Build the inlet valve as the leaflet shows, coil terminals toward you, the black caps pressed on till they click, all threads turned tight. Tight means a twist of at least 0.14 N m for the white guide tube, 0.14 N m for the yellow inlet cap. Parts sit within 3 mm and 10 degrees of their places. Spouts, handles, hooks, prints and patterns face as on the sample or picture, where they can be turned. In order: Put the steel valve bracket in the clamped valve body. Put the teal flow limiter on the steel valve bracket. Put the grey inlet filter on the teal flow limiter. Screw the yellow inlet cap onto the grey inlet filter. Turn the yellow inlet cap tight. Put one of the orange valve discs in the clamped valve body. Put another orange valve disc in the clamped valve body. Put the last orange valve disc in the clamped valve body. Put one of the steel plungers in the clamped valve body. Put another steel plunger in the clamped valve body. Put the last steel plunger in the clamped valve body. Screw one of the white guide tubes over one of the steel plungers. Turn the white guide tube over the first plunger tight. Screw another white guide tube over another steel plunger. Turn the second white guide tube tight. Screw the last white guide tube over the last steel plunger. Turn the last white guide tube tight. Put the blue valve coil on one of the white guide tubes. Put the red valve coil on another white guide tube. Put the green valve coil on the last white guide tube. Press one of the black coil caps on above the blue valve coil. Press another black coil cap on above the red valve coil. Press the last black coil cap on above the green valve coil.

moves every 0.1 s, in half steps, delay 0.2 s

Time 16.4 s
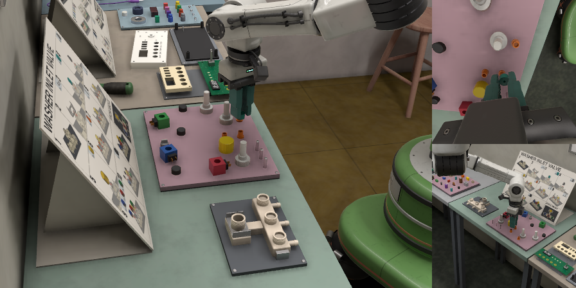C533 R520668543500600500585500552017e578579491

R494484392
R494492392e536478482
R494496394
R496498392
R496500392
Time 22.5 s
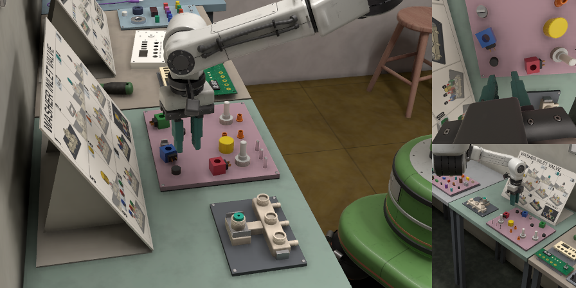C533 R489668513500600500595500530026e562577500

R464512569500510500500
R472512552
R484514532500504502500
R492514519
R496508504500500500500
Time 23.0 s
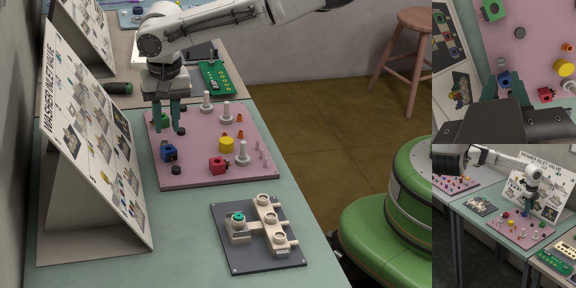C533 R479671531500600500598500522026e552580510

hold
hold
hold
R500506502
R500514502
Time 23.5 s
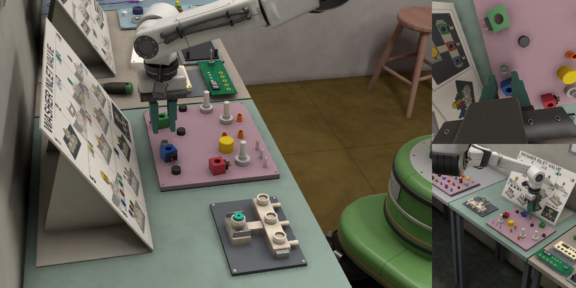C533 R478672532500600500598500521026e551581511

R502522502
R502526500
R500528500e495510511
R500524500500500500474
R500514498
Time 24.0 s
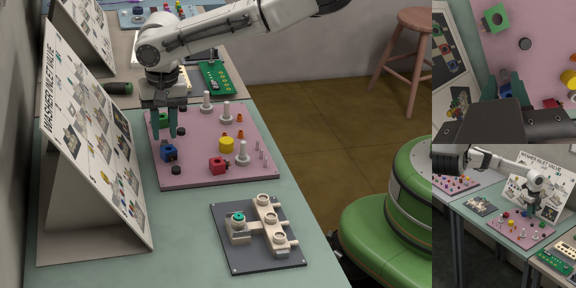C533 R478678532500600500598500521026e550584513

R500508500
hold
hold
hold
hold
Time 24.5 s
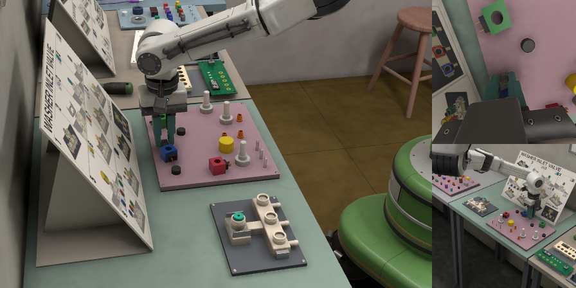C533 R478681532500600500598500521013e550585514

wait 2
R500492500
R502482500500498500500
R505468493500494500500
R510460481500486500500
R521456457500470500500
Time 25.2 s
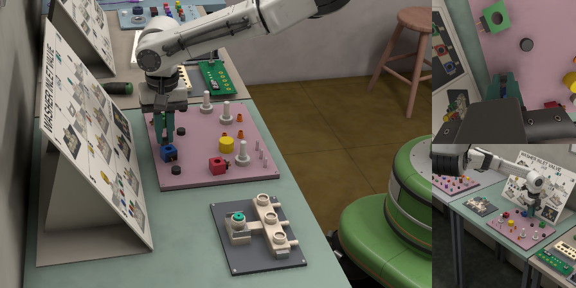C533 R479677532500600500597500523012e551584512

R535458438500456500500
R543464421500446500500e554474443
R549472414500440500500e554478447
R550478410500438500500e559484451
R552482409500440500500e559490457
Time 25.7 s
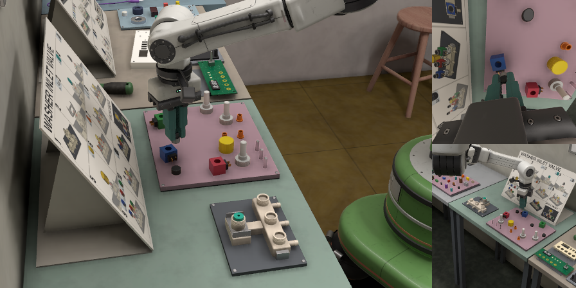C533 R487667515500600500581500559012e562577499

R550486410500440500500e558492463
R550488408500438500500e555492468
R550492408500438498500e553496474
R550492408500440498500e550498478
R550496410500440500500e548498480
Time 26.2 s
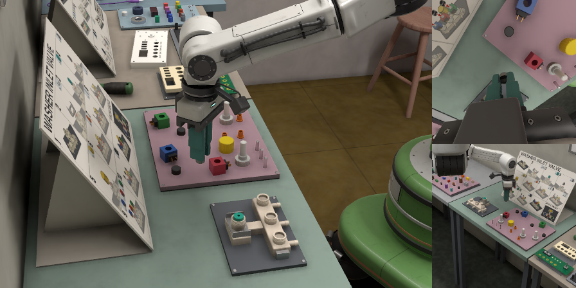C533 R501664491500600500536500593012e578575490

R550498410500442500500e542496483
R545500418500448500500
R538504429500456500500
R530512446500470500500
R522518463498484500500
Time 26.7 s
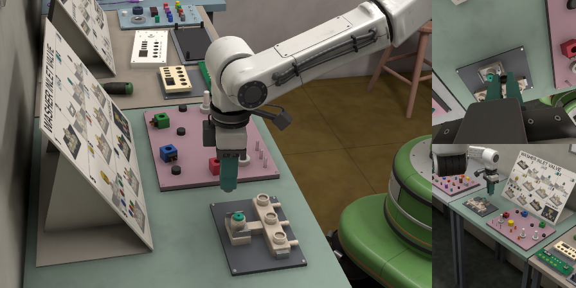C533 R513664469500600500488500599012e588576486

R510522483498494500500
R503522494
R498516500500500500500
R500510500
hold
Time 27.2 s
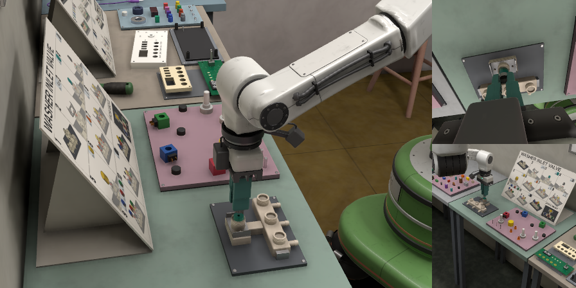C533 R515669464500600500480500598012e588579487

hold
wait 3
R500502500
R500504500
R500506502
R500508502
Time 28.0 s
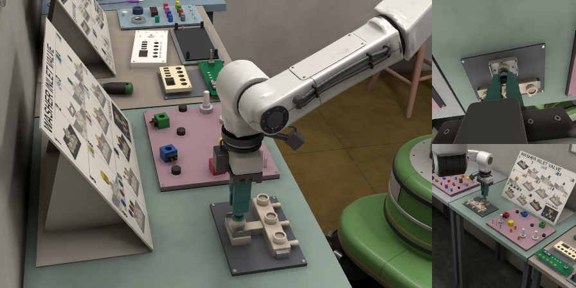C533 R516670464500600500480500598012e588580487

R500510500
R500510500
R500512500
R500516500
R500516500
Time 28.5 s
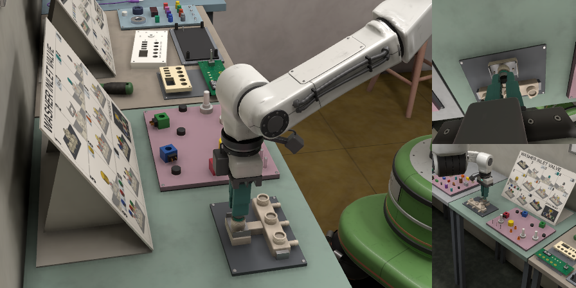C533 R515672464500600500480500598012e588581488

R500514500
R502516500
R502518500
R502520500
R502520500
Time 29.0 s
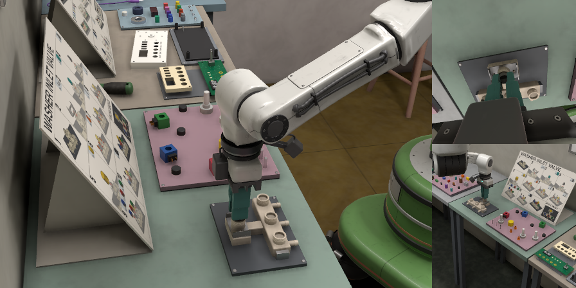C533 R515674464500600500480500598012e587582489

R502518502
hold
hold
R502508502
R502502502500500500510
R502500502500500500509
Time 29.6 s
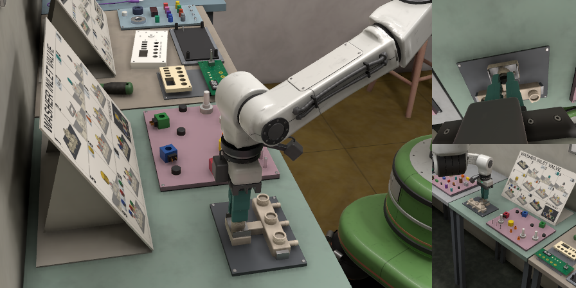C533 R515675464500600500480500598012e587583489

hold
hold
hold
hold
hold
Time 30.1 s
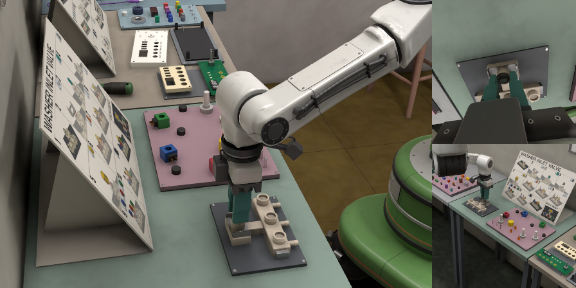C533 R516675464500600500480500598021e587583489

hold
R500488500
R500478502500498500500e499480490
R500466514500490500500e509472487
R498460534500478500523
R495464563500458500500
R494472589500442500500
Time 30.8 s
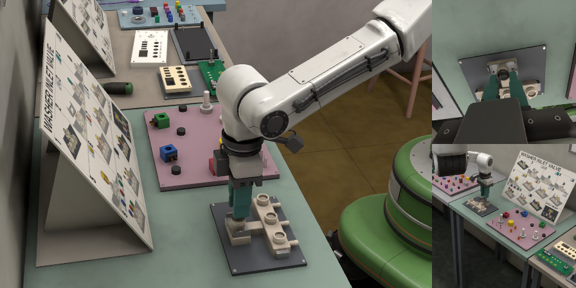C533 R515670466500600500475500597021e589578486

R494484605500432500500
R494492609502428500500e498496498
R495500611502426500500
R493502612502426500500
R493504614502426500500
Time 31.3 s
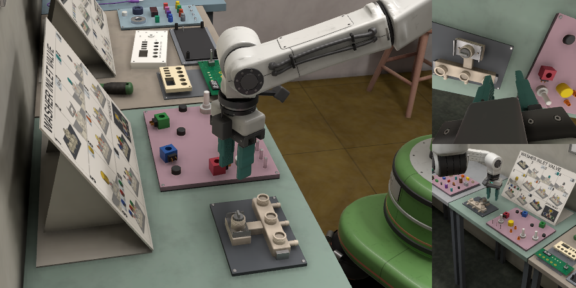C533 R514665490500600500428500570044e591576485

R493508612500426500500
R494510605500430500500e470524520
R495512597500436500500e470526522
R497516579502450500500e474526521
R497520561502464500500
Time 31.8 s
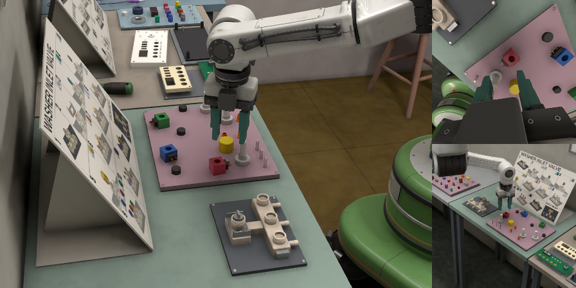C533 R512667519500600499401500512044e584583490

R498518536500478500500
R498514520500490500500
R499508506
hold
hold
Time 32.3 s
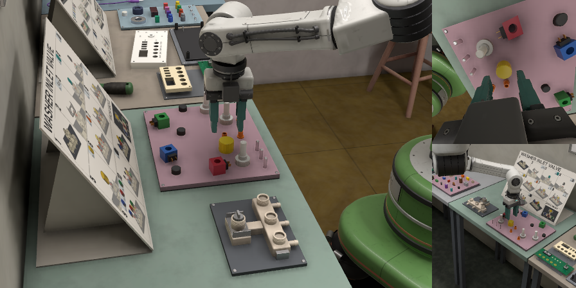C533 R512671530500600500401500489044e581587493

hold
R502508500
R502518500
R502530500
R500536500
R500536500
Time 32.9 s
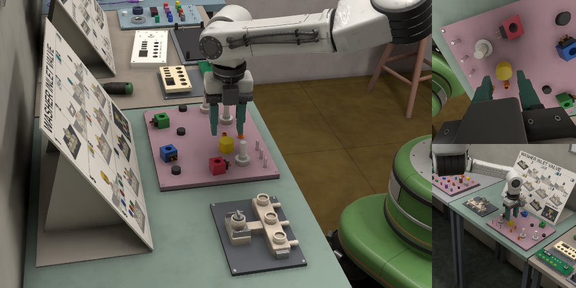C533 R512674530500600500401500489044e581590494

R500532500500500500460
R500522500500500500460
R500510500500500500460
R500504500e496496498
R500500500500500500460
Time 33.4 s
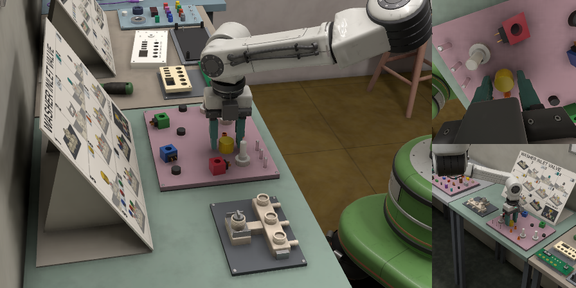C533 R512682530500600500401500489044e581593496

R500498500500500500467
hold
hold
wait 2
R502492500
R502482500500498500500
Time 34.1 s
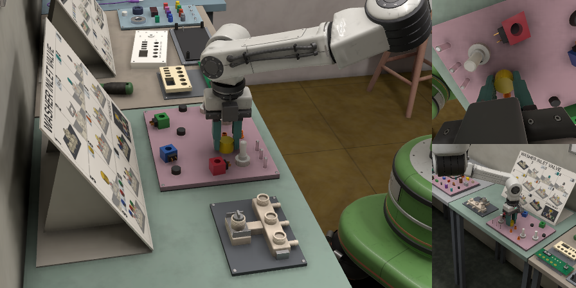C533 R512682530500600500401500489031e581593496

R500466498500492500500
R499450492500484500500
R501432474500464500500e518470478
R503422453500446500500e527466473
R503432425500436500500e535472474
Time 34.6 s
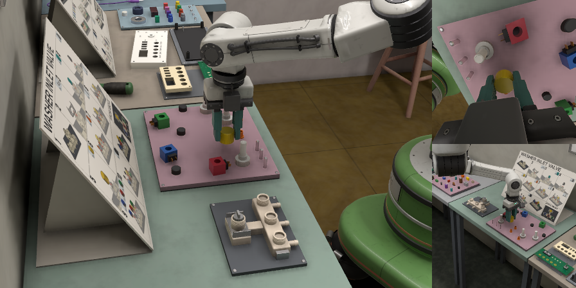C533 R512672528500600500403500475031e583589493

R505452405500432500500e540484479
R506474393500430500500e539494486
R508490390500430500500e533498490
R507502388500430500500e525500493
R507506386500430500500
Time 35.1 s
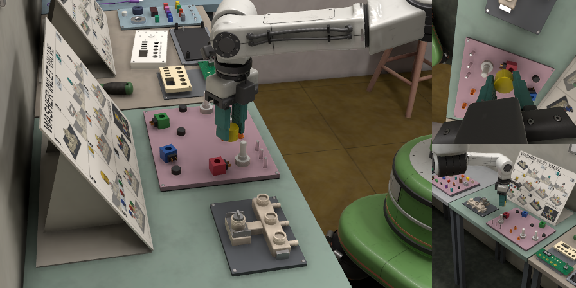C533 R513661504500600500435500424031e592585488

R505512389500430500500
R506516391498430500500
R506518397498436500500e490502503
R506520409498444500500e484500504
R502524429498460500500e483504508
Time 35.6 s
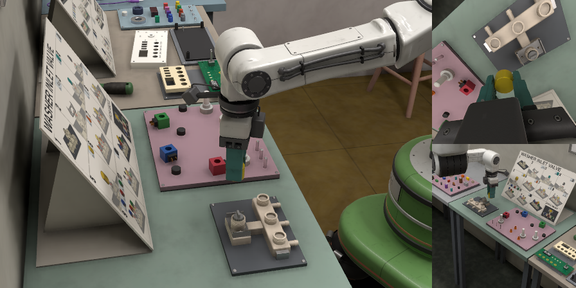C533 R515664475500600501492501400031e594586488

R501530454498476500500e481510510
R501528478e485510508
R501524492
R498518500
R498512502500500500500
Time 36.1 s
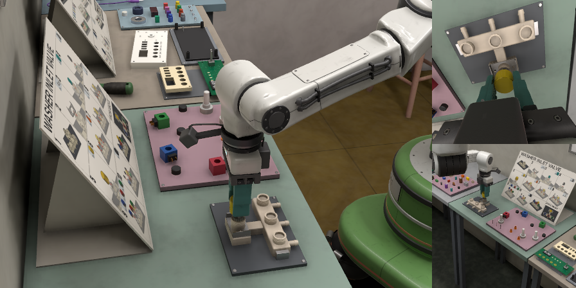C533 R516671463500600500513500401031e590588490

hold
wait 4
R500502500
R502504500
R502506502
R500506502
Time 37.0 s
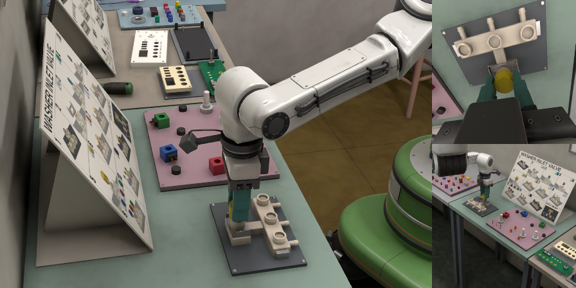C533 R515673464500600500513500401031e589589491

R500506500
R500506500
R500504500
hold
hold
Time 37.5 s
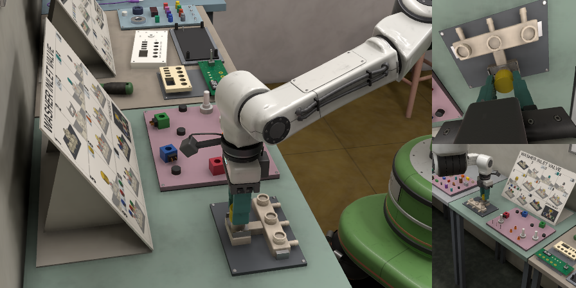C533 R515674464500600500513500401031e589590491

R500502500500544500500
R500502500500590500500
R500502500500612500500e498492496
R500502500500612500500
R500502500500612500500
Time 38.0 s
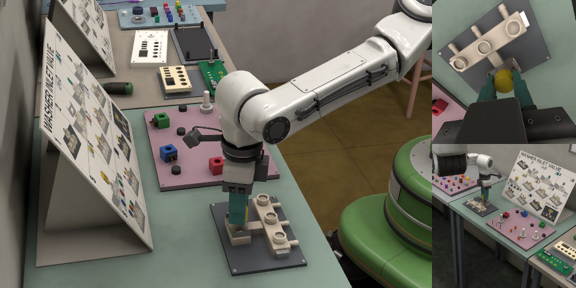C533 R515674464500600500464500407031e589589491

R500502500500614500500e498492498
R500502500500614500500
R500502500500612500500
R500502500500612500500e498494498
R500502500500612500500
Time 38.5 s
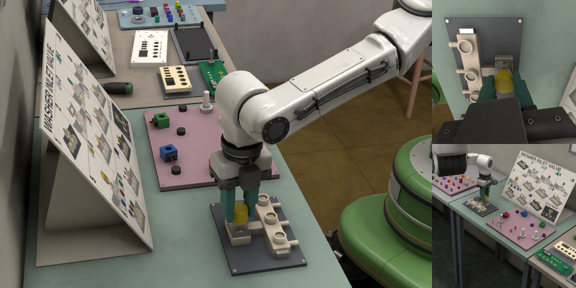C533 R515674464500600500402500481031e588587490

R500502500500612500500
R500502500500612500500e498496498
R500502500500612500500
R500502500500612500500
R500502500500612500500e496494498
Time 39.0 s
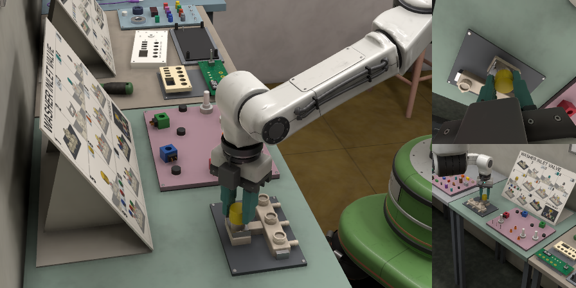C533 R515674464500600500432500573031e588586490

R500502500500612500500
R500502500500612500500
R500502500500612500500
R500502500500612500500e496494498
R500502500500612500500
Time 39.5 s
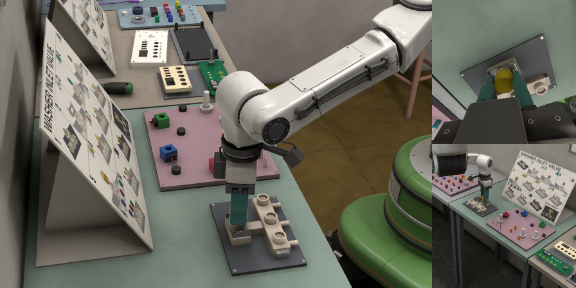C533 R515674464500600500526500597031e588585490

R500502500500612500500
R500502500500612500500
R500502500500612500500e496496498
R500502500500612500500
R500502500500612500500
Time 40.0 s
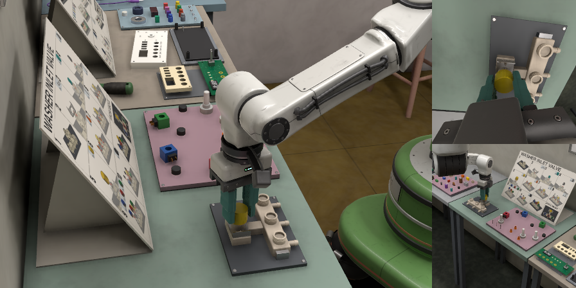C533 R515675464500600500596500529031e587584489

R500502500500612500500e498496500
R500502500500612500500
R500502500500608500500
R500502500500584500500
R500502500500556500510
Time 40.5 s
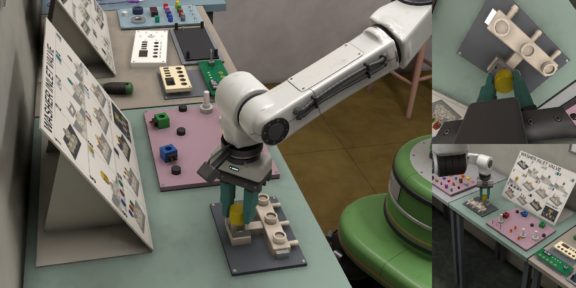C533 R515675464500600500576500435031e587583489

R500502500500530500500
hold
hold
hold
hold
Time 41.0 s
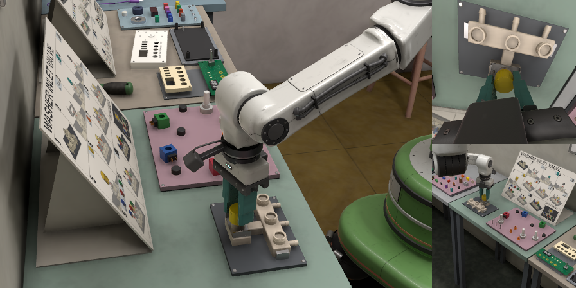C533 R515675464500600500556500417041e587584489

R500498500500492500500
R500498500500456500500e500494498
R500500502500416500500
R500498500500394500500
R500498500500390500500e502500500
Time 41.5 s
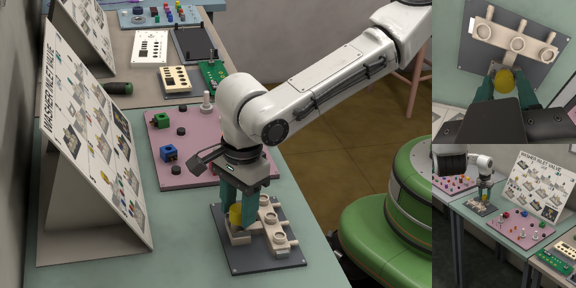C533 R515675464500600500572500431041e587583489

R502498500500390500500
R500500502500390500500
R500500502500390500500e502504502
R500500500500390500500
R500498500500390500500
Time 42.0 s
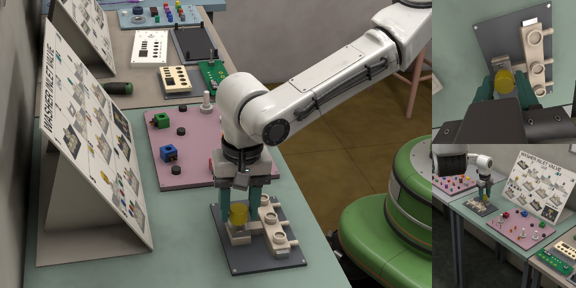C533 R515675464500600500595500532041e587584489

R500500500500390500500e498500500
R500500500500390498500
R500498500500390500500
R500500502500390500500
R500498500500390500500e500500500
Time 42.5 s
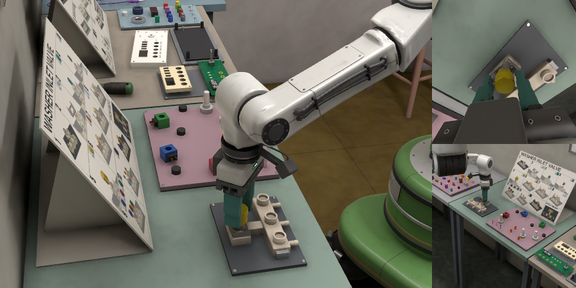C533 R515675464500600500525500597041e588585490

R500498500500390500500
R500498500500390500500
R500500502500390500500e500504502
R500500500500390500500
R500498500500390500500
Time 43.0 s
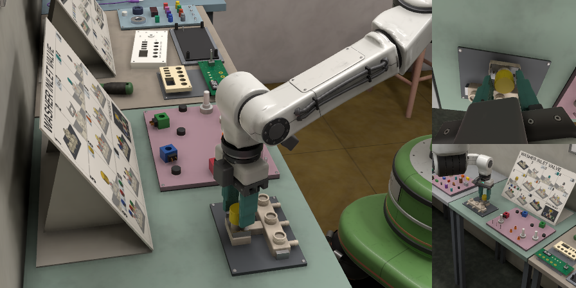C533 R515675464500600500432500573041e588586490

R500500500500390500500e502504502
R500500502500390500500
R500498500500390500500
R500498500500390500500e502502502
R500498500500390500500
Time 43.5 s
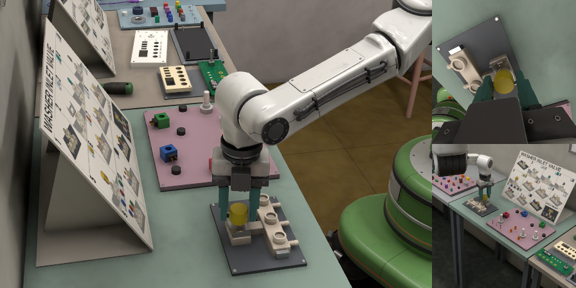C533 R515675464500600500401500483041e588588491

R500498500500390500500
R500500502500390500500e502504502
R502500500500390500500
R500498500500390500500
R500500500500390500500e500504502
